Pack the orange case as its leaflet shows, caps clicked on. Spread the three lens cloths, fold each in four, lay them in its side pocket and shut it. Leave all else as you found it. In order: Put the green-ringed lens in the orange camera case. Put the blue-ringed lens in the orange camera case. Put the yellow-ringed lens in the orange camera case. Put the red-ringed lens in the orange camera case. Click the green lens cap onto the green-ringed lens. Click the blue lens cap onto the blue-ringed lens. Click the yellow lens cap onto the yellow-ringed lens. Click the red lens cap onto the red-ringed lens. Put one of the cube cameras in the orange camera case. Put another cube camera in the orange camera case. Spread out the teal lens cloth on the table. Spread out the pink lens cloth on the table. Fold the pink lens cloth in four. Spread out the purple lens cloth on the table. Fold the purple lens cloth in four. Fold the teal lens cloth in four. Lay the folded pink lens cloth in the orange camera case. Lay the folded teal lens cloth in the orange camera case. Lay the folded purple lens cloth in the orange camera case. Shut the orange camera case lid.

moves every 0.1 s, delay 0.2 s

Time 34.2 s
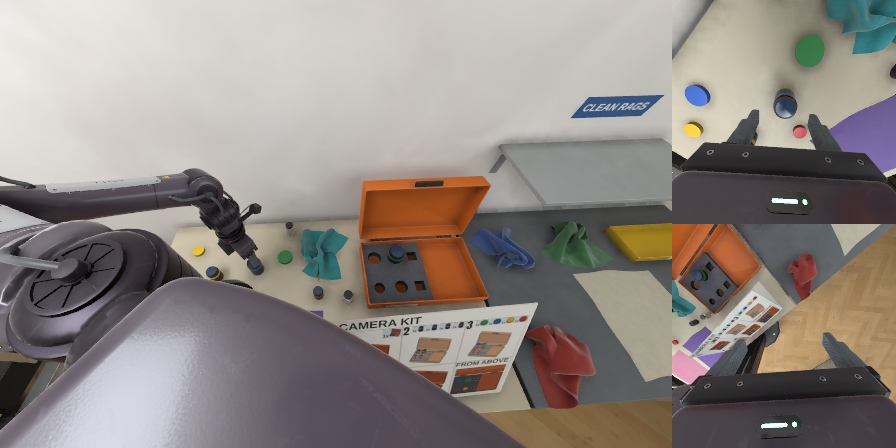C555 R615549256500600500585500448110e584484186 L430657331500600500575500433070e382550289 E532554

hold
L501499498
L502499498
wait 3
L500501499500499500496
L500504499
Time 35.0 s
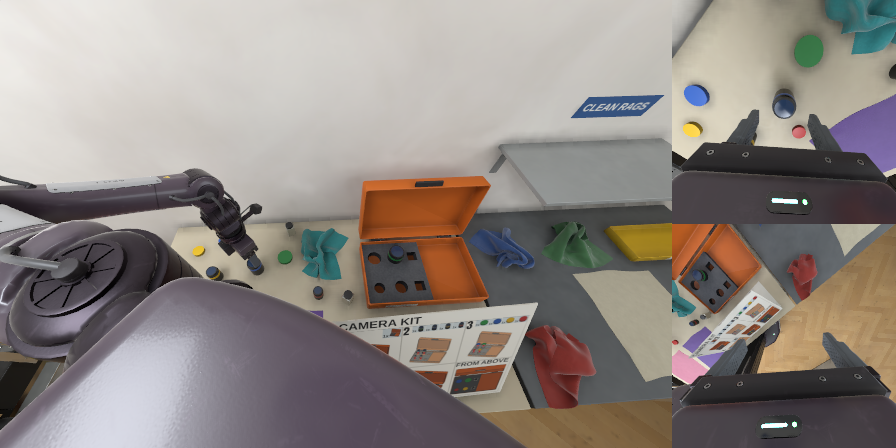C555 R615549256500600500585500448110e584484186 L431657331500600500575500433070e382550289 E532554

L501508499
L501512499
L500517499
L500520499
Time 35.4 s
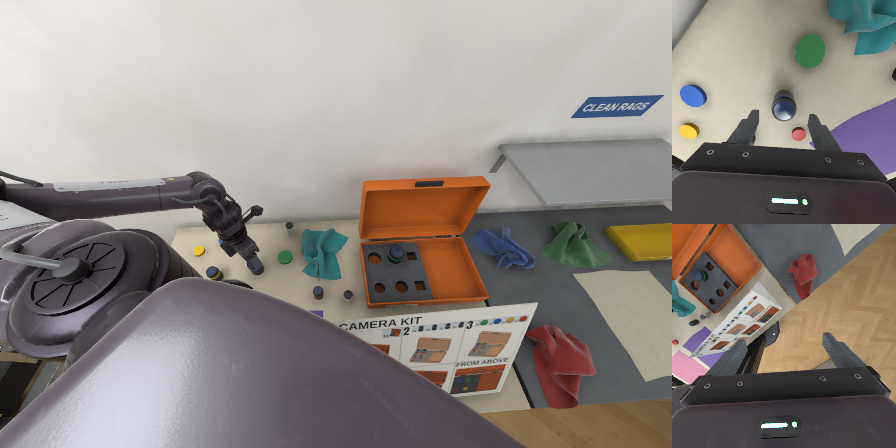C555 R615549256500600500585500448110e584484186 L431661331500600500575500434066e383550292 E532554

L500519498
L500514499
L500509499
L501505499
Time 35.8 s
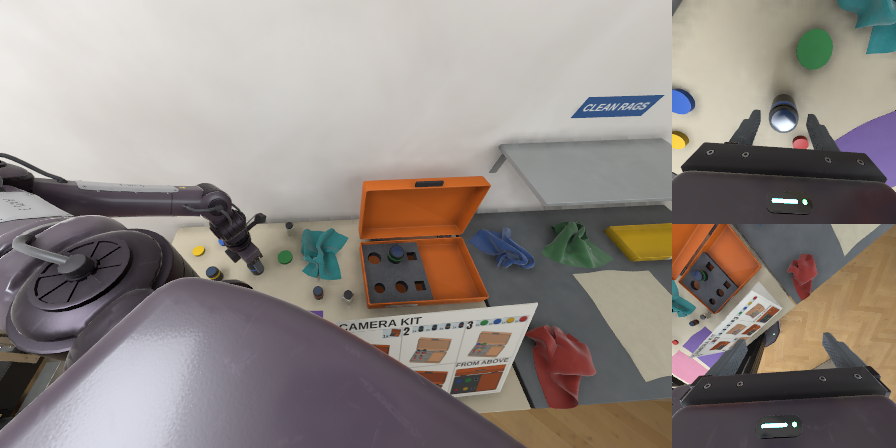C555 R615549256500600500585500448110e584484186 L431669331500600500575500434066e386550297 E532554

hold
L500500499
L500499499500500500466
hold
L500499499
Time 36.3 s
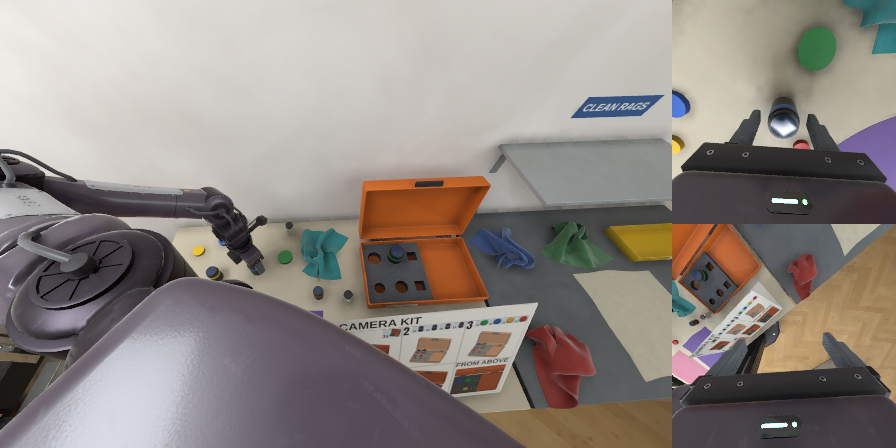C555 R615549256500600500585500448110e584484186 L431671331500600500575500434066e387550299 E532554

hold
hold
hold
hold
hold
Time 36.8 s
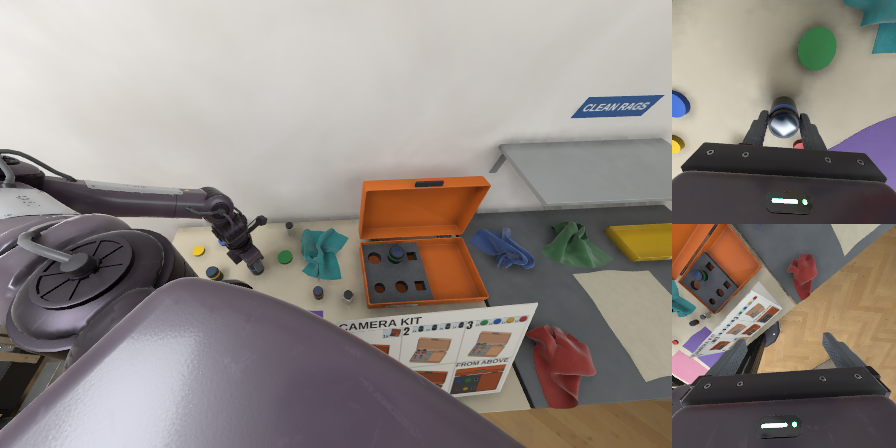C555 R615549256500600500585500448110e584484186 L431671331500600500575500434040e386550299 E532554

hold
L500499499500500500490
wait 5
L500495499
L501490499
L501483499
L501475499
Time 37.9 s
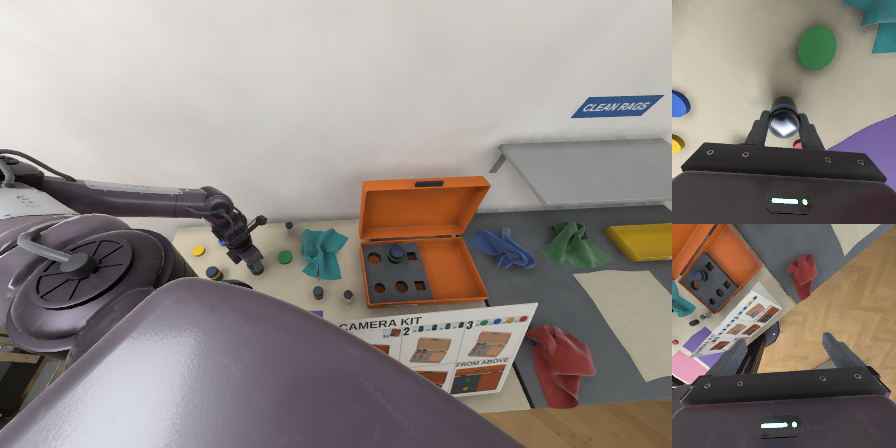C555 R615549256500600500585500448110e584484186 L431669331500600500575500434040e386550297 E532554

L504467499
L508464498
L516470498
L524479499
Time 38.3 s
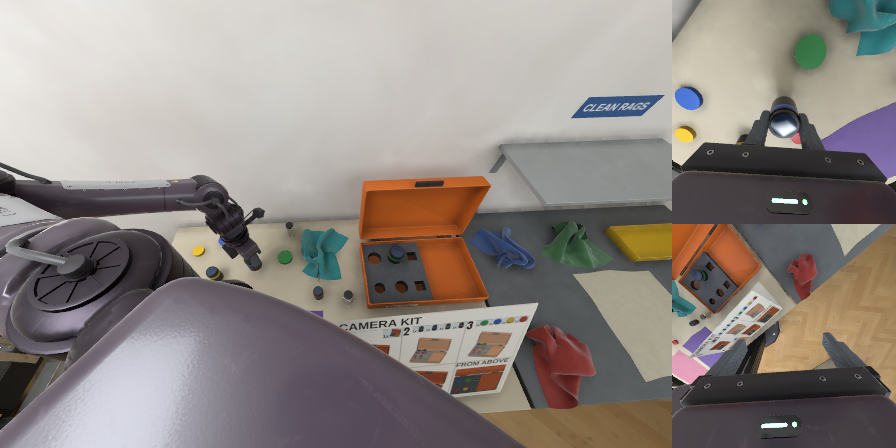C555 R615549256500600500585500448110e584484186 L432658331500600500575500434040e383549291 E532554

L533488499
L540494499
L544497498
L544497497
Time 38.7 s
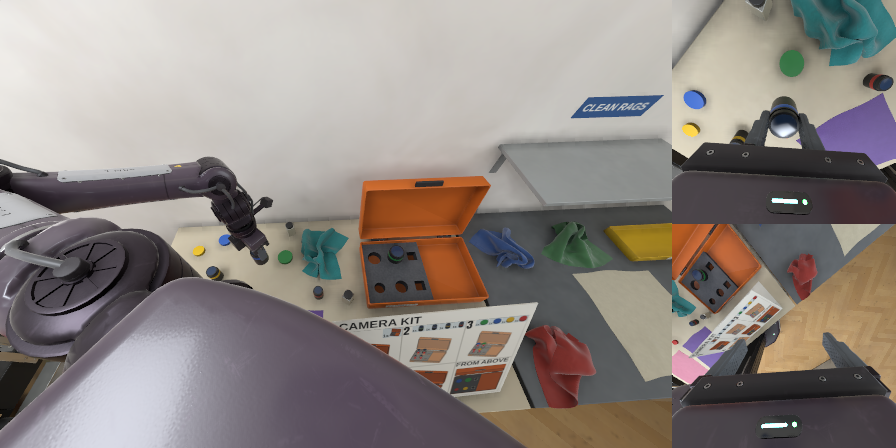C555 R615549256500600500585500448110e585484186 L444650331500600500575500434040e388550301 E532554

L543497497
L543497497
L543497498
L543497499
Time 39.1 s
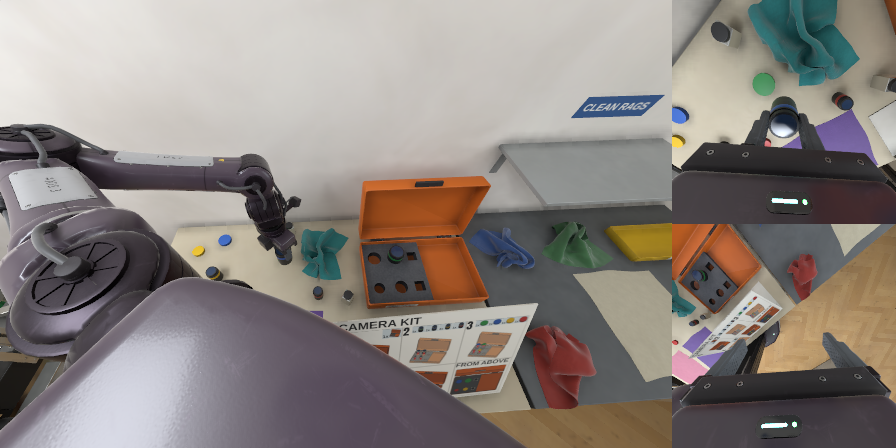C555 R615549256500600500585500448110e584484186 L464649330500600500575500434040e400551317 E532554

L543497499e542500530
L543498500
L543498501
L542499502501499500500
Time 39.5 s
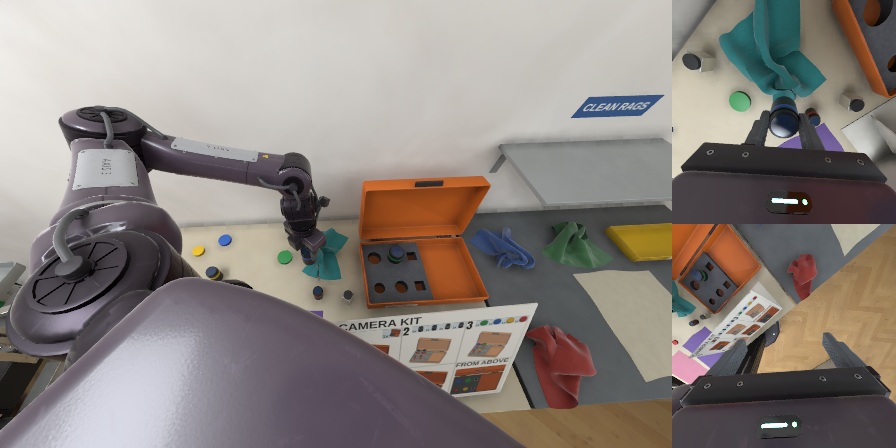C555 R614549255500600500585500448110e584484186 L483648330500600500575500434040e418551330 E532554

L542499503501498500500
L542500504500498500500
L542500506500498499500
L542500506500498499500e543502506
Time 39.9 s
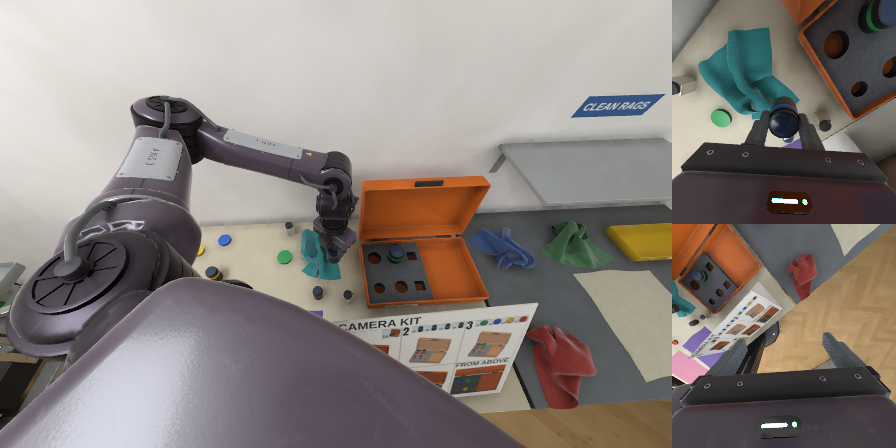C555 R614549255500600500585500448110e584484186 L502648332499600500577501436040e437553337 E532554

L542500506500498500500e545499504
L541501507501498500500
L536505506501498499500
L529511505500498499500
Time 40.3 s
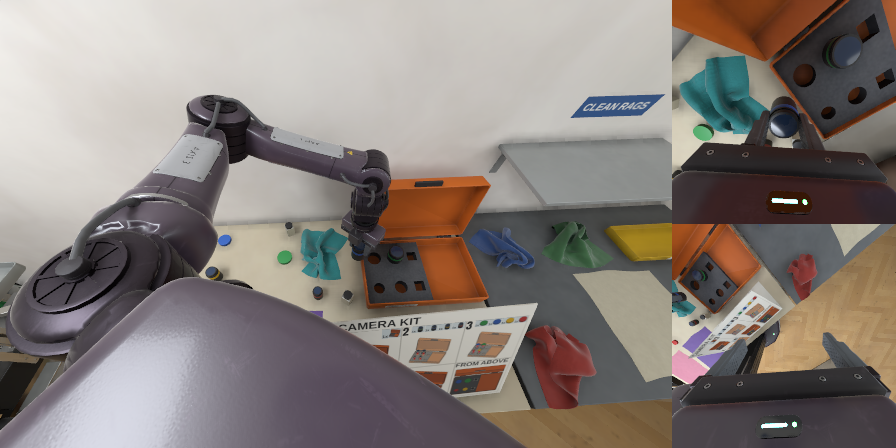C555 R614549255500600500585500448110e583484185 L521649335499600500579501438040e455553339 E532554

L515518504
L504521503
L499516502
L497510501
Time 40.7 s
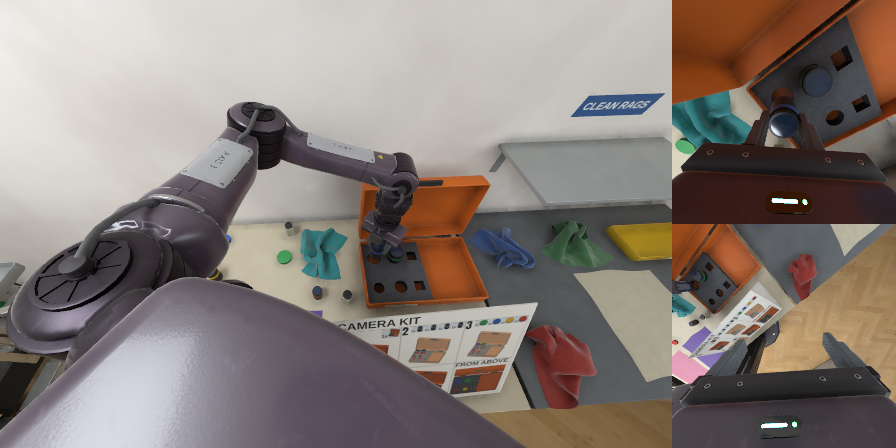C555 R614549255500600500585500448110e583484185 L531655337499600500580500440040e464558338 E532554

hold
hold
L499499499
hold
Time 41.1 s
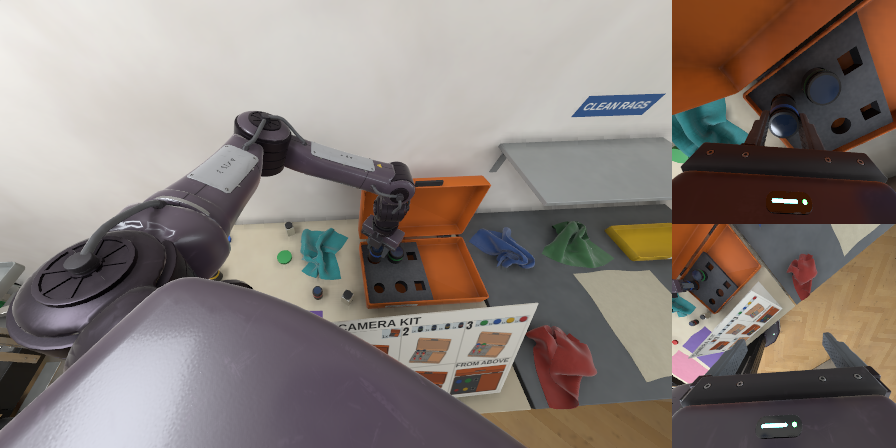C555 R614549255500600500585500448110e583484185 L532659338500600500580500440040e464559337 E532554

hold
hold
L498499500
L497499500
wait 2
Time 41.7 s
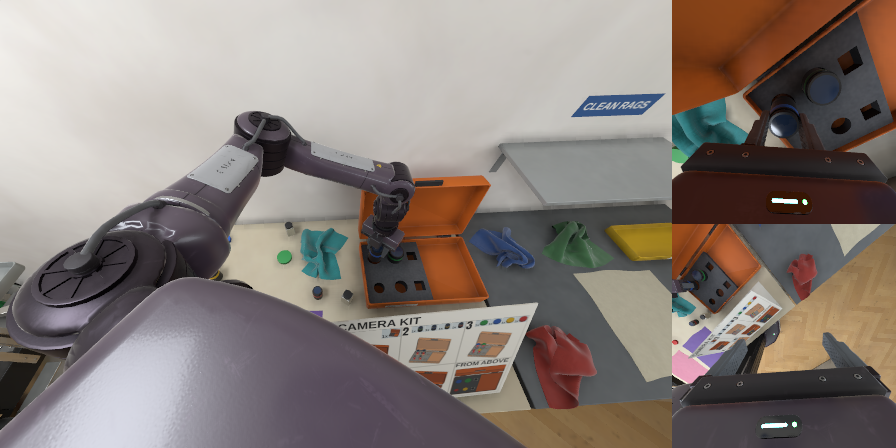C555 R614549255500600500585500448110e583484185 L531659338500600500580500440040e464559337 E532554

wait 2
L499500499
L499501499
L499502499
L499502500
L499503500
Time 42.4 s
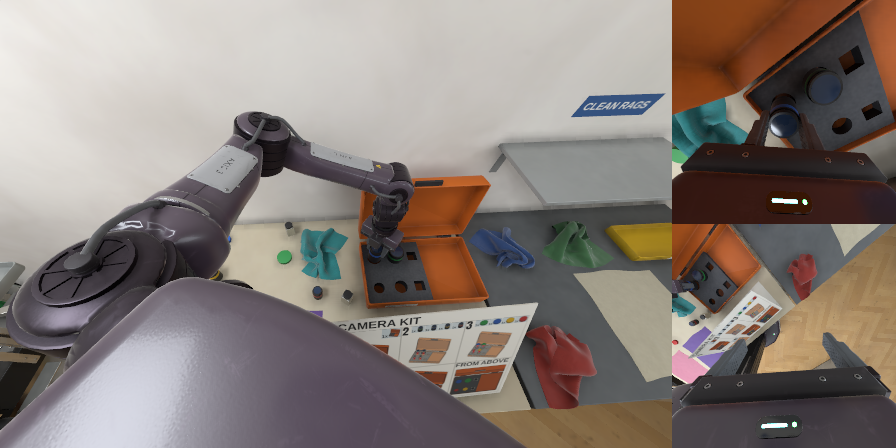C555 R614549255500600500585500448110e583484185 L531660338500600500580500440040e464560337 E532554

L499504499
L499504499
L499503500
L499504500
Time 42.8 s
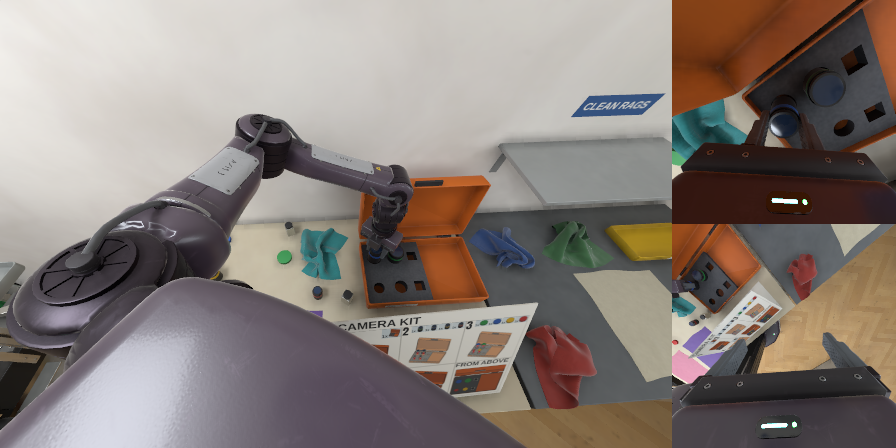C555 R614549255500600500585500448110e583484185 L531662338500600500580500440040e464561337 E532554

L499504499
L499504499
L499504499
L499504499
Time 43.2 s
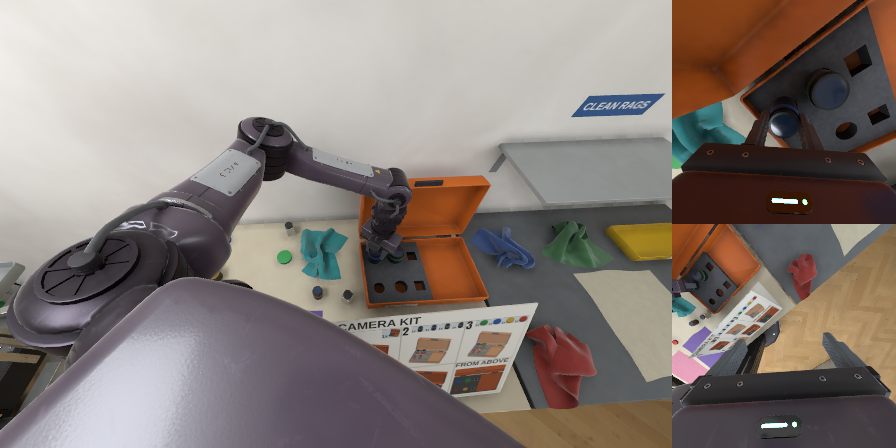C555 R614549255500600500585500448110e583484185 L531664338500600500580500440040e465562337 E532554

L499504500
L499504500
L499504499
L499504499
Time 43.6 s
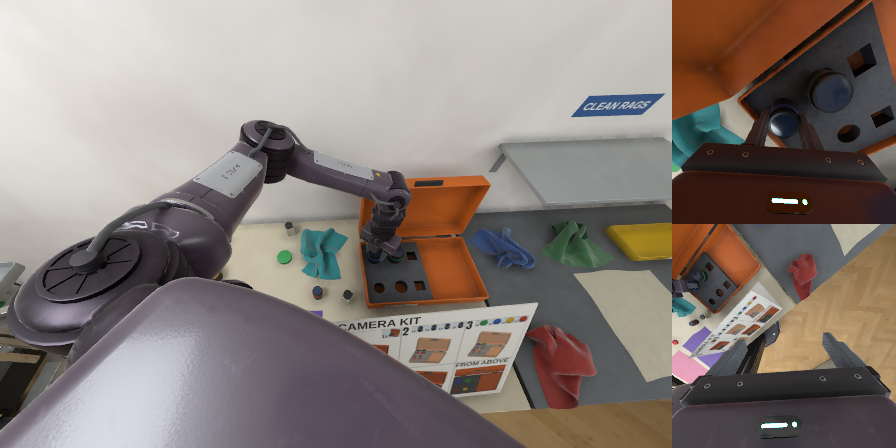C555 R614549255500600500585500448110e583484185 L531667338500600500580500440040e465564336 E532554

L498503499
hold
hold
L499499500
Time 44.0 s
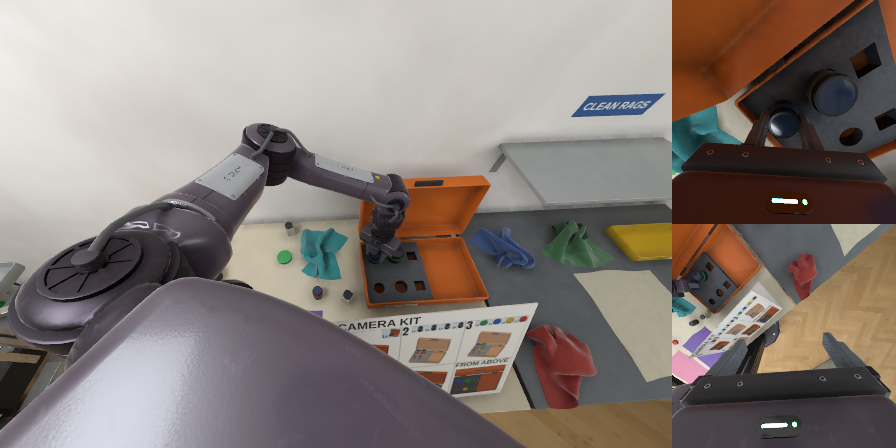C555 R614549255500600500585500448110e583484185 L531669338500600500580500440040e466565336 E532554

hold
L499500500500500500516
Le504496500
hold
hold
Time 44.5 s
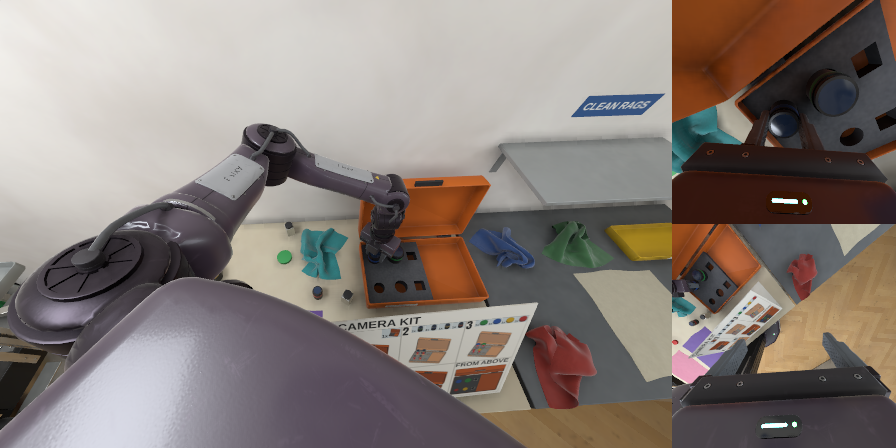C555 R614549255500600500585500448110e583484186 L531669338500600500580500440044e466564336 E532554

hold
hold
L499497499
L499495499
L499490500
